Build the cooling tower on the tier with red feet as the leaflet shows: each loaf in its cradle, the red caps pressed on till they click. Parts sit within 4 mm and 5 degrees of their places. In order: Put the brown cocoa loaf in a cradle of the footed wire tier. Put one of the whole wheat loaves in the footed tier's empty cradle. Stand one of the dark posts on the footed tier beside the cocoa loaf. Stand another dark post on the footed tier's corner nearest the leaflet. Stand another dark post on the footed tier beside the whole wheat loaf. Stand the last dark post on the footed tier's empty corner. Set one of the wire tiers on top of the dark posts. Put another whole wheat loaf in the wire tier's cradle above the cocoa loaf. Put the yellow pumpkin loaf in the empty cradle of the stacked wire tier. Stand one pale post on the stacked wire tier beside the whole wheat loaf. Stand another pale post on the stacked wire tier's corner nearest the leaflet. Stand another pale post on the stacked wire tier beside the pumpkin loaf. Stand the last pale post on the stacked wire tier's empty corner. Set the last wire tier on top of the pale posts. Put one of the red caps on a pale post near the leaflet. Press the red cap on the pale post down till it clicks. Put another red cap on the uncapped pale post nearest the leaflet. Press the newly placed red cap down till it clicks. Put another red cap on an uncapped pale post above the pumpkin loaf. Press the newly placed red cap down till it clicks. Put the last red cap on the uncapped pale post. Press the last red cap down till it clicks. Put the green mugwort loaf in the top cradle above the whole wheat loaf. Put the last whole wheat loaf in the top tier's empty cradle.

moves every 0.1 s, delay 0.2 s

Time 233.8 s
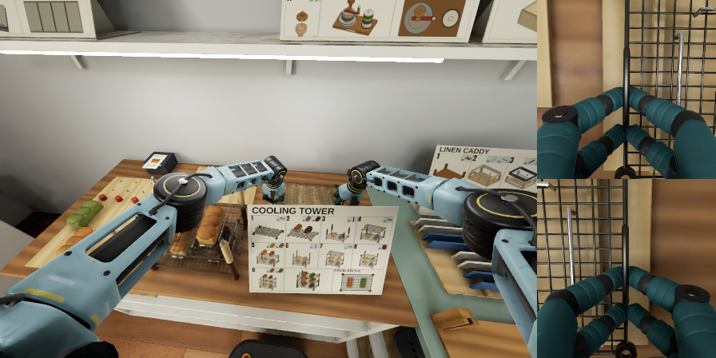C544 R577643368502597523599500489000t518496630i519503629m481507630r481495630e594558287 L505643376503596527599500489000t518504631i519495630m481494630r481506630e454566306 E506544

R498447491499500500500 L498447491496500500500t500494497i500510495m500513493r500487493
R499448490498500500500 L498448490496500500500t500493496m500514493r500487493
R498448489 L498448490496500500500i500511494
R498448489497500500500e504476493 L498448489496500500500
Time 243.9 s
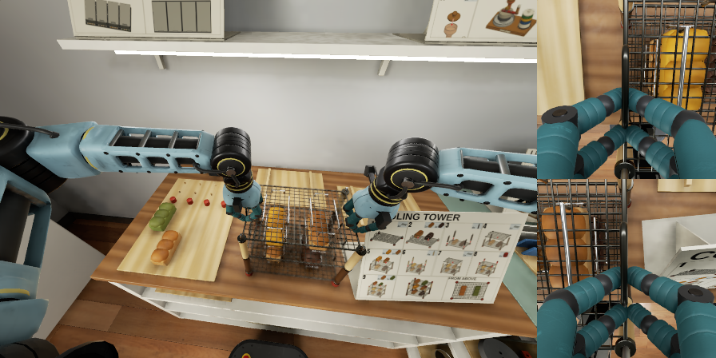C544 R557599315501599515599500490000t518493631i519506630m481508631r481495630e616532261 L485599323502599515599500489000t518502629i519496630m481495630r481506630e409537300 E506544

R499497499t500489500i500511501m500510500r500488501 L500497499t500516502i500487501m500489500r500511500
R499496499t500485500i500515501m500514500r500484500 L499495499t500524502i500477502m500480501r500519501
R499495499i500513501m500512500r500487500 L499495498i500478502r500519502
R500493499 L499492499t500511500i500486501m500488501r500512501
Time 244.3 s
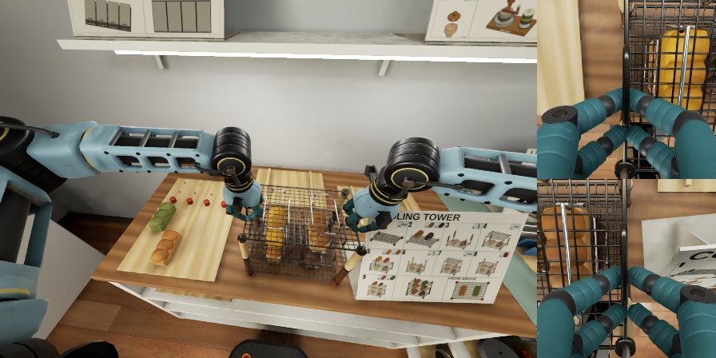C544 R557599315501599515599500490010t518487631i519512631m481513631r481488631e616532260 L485599323502599515599500489003t518510630i519491629m481490630r481510629e409537300 E506544

R500487499i500503500r500497500 L499482499i500494500
R500479499 L498471501t500502500
R504470502t500501500i500499500m500500501 L493464510501501499500
R509466505m500499500 L486466521503501499500m500499500
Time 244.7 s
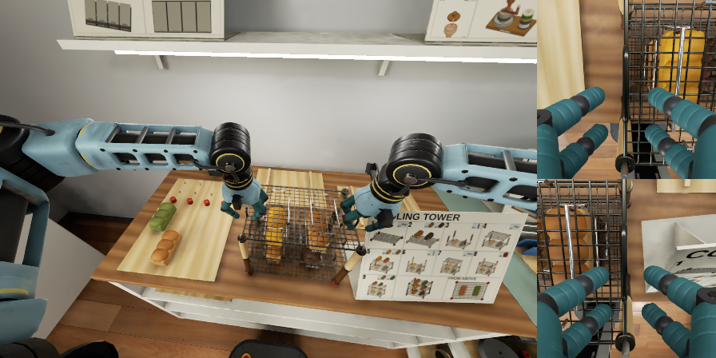C544 R557596315501599515599500489028t518478631i519522631m481522631r481478631e616531260 L485595323502599515599499489036t518526631i519474631m481475631r481525631e409535299 E506544

R518471511503499499500 L478485533507502499500
R526481516507498499500 L473509541511504498500
R532490521509498499500 L470527546513505498500
R536494522509498499500 L469535547513505498500
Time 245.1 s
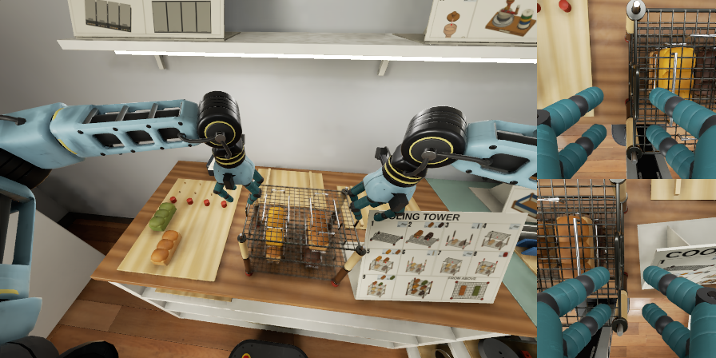C544 R561585318501599517600500490026t518479631i519521631m481521631r481478631e618531256 L480586332504598520599499487037t518526631i519473631m481474631r481526631e404535296 E506544

R537496522509498499500 L469537547513504498500e484519492
R537496522509498499500 L469538547512504498500
R537497522510498499500e507508486 L469537547513504498500
R537496523510499499500 L469538547513504498500
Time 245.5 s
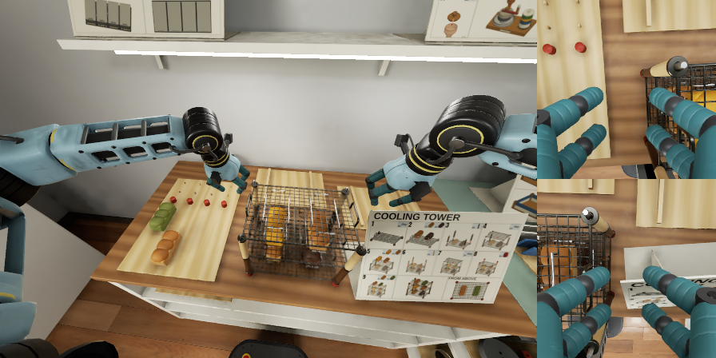C544 R574583326501596528600501493026t518479631i519521631m481521631r481478631e621535251 L470597349508594533598498481037t518526631i519473631m481474631r481526631e398542293 E506544

R537496523510499498500 L469539546514505498500
R537496523509499498500 L470542544514505498500
R538497523509498499500 L473546540513504498500
R538497522509498499500 L476551534511503498500
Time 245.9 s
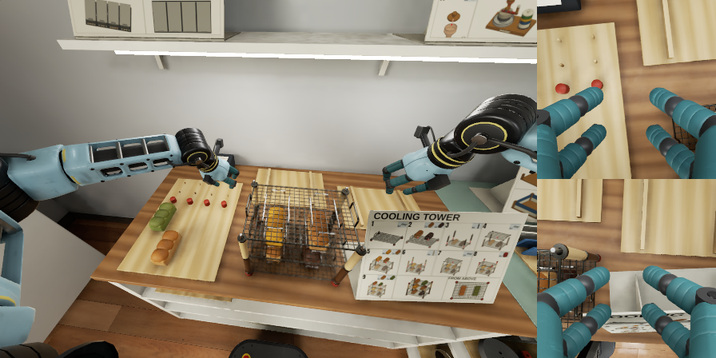C544 R587582335501592538600501495026t518479631i519521631m481521631r481478631e623538247 L460610366512588546597499476037t518526631i519473631m481474631r481526631e395549292 E506544

R535497521509498499500 L483553526
R532496519508499499500 L488552517
R526497515507499499500 L493545509
R520497511506499499500 L496536503e510513506
